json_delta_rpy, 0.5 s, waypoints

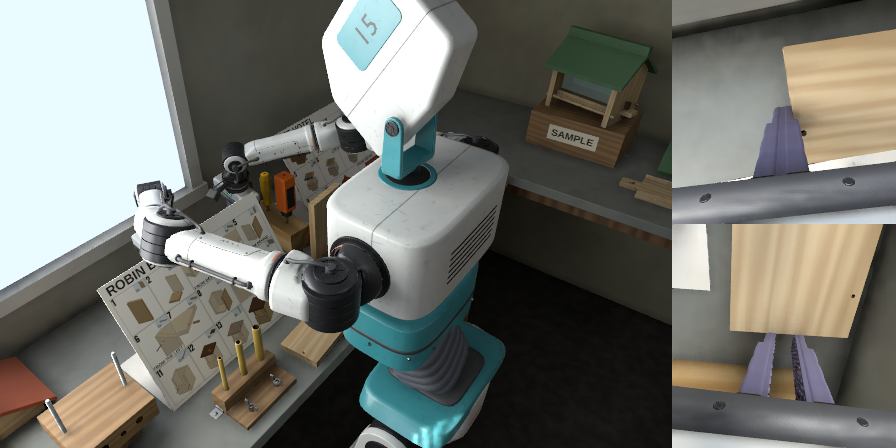R 631 -67 62, 19 -5 -98, 98 -4 19, 20. L 640 155 60, 12 -7 -99, -4 -100 7, 0. Base. Camera -322 695 985, 49 -62 -61, -79 -61 -1

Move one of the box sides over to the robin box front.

{"right": {"position": {"x": -9.7, "y": 12.0, "z": 40.0}, "rotation": {"roll": 1.7, "pitch": -0.1, "yaw": 0.3}, "grip": 0.15}, "left": {"position": {"x": -10.1, "y": -12.8, "z": 40.5}, "rotation": {"roll": -2.0, "pitch": 0.1, "yaw": -0.5}}, "base": {"forward": -0.2, "left": 0.0, "turn_left": 0.0}}
